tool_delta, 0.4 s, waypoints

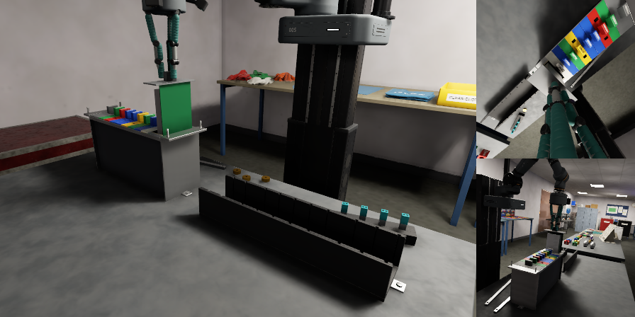R -174 77 794, 0 100 1, -79 0 62, 20. Base. Camera 408, 1 36 93, 100 -2 0

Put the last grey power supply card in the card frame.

R500499576500500500480 B500500500
